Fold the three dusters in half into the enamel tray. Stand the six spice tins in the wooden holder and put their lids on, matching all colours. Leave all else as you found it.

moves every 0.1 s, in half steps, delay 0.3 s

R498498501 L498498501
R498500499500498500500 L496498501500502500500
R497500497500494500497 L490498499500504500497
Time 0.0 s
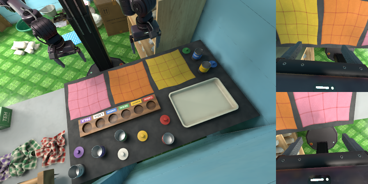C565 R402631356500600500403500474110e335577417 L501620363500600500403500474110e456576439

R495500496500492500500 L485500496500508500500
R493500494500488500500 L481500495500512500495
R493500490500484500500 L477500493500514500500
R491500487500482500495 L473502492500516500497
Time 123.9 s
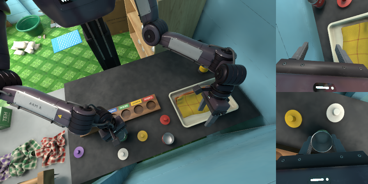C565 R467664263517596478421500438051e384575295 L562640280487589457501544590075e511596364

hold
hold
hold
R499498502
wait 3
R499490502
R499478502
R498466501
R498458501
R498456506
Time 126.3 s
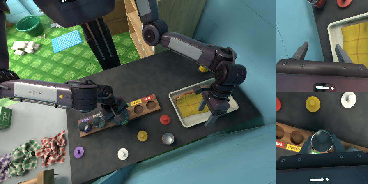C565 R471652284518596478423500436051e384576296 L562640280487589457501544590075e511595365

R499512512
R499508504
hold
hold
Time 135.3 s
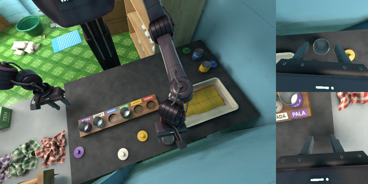C565 R391648298506598481403501474047e322541323 L524652258506594466401501483072e520591363

Le533456478
Le531454480
Le527454479
Le532440474
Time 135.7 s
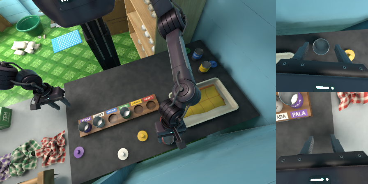C565 R391648298506598481403501474047e322541323 L524652258506594466401501483072e529582359

Le522446475
L499500504
Le505480491
hold
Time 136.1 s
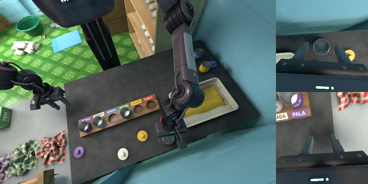C565 R391648298506598481403501474047e322541323 L524653258506594467401500484072e534573355

hold
hold
L499506502
L501516502
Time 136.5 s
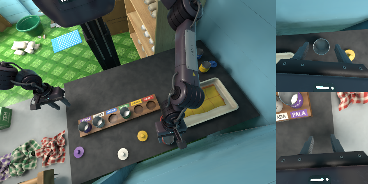C565 R391648298506598481403501474047e322541323 L525652258506594466401500483072e535571354

L501524504
L501528504
L501528502498502501500
L501528502
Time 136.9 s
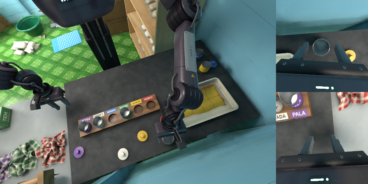C565 R391648298506598481403501474047e322541323 L525656258506594467401500483072e534572354

L501524502
L499518504
L501510504
hold
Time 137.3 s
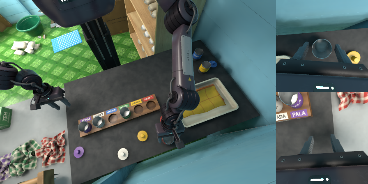C565 R391648298506598481403501474047e322541323 L525662258505594466401500484072e532574354

hold
L501498502500500500472
L501498502
hold
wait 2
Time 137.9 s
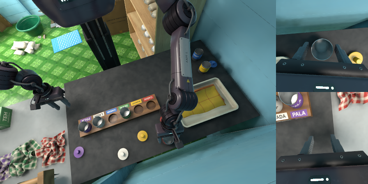C565 R391648298506598481403501474047e322541323 L525664258505594466401500484072e531574354

hold
hold
hold
hold
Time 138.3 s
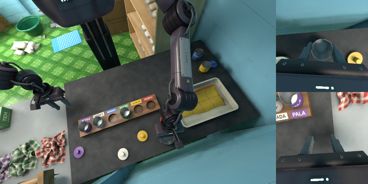C565 R391648298506598481403501474047e322541323 L525664258505594466401500484051e531574354

L499498504500500500490
hold
hold
L501498502
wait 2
L501488502
L501478504
L500468506
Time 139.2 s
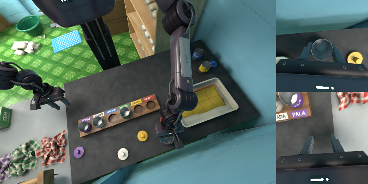C565 R391648298506598481403501474047e322541323 L525664258505594466401500484051e531574354

L500458508
L497452510
L495454517
L488470534500502500500e525494522
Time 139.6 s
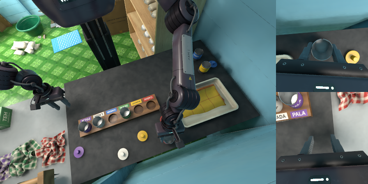C565 R391648298506598481403501474047e322541323 L524657259505594466401500484051e534573355

L481490551500506500500e528502533
L477500560500508500500e526510539
L477500560500508500500e524510538
L477502560500508500500e521508537
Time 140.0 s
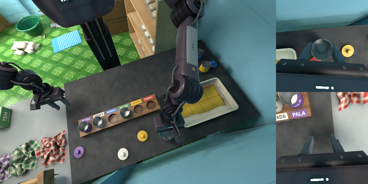C565 R391648298506598481403501474047e322540323 L522651265505594466401500486051e540572361

L477502560500508500500e519506537
L475502559499508502500
R499500502 L475502559499508502500
L477502560502506501500
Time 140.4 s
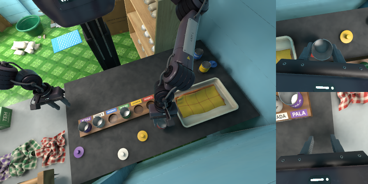C565 R391648298506598481403501474047e322541323 L516651278503594465400501492051e546574371

L477502560502506501500
L475500557500508500500
L478502556500508500500
L481504551500506500500
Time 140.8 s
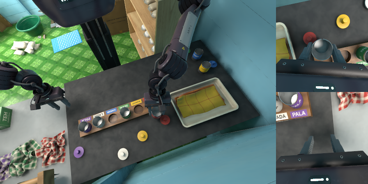C565 R391649298506598481403501474047e322541323 L511652291501594466400500498051e550575379

L485506537500506500500
L492510523
L497512510
L499508504
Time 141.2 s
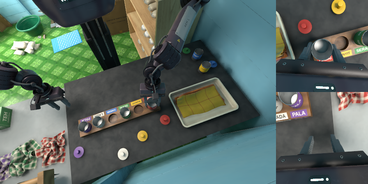C565 R391648298506598481403501474047e322541323 L506653302499594466400500503051e552575386

hold
hold
hold
L501500504
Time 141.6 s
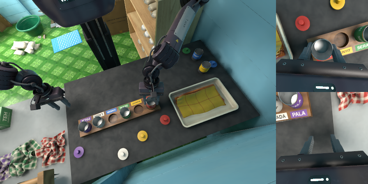C565 R391649298506598481403501474047e322541323 L506655303499594466400500503051e552576387

hold
L501502502
hold
L499504502
L499506502
L499508502
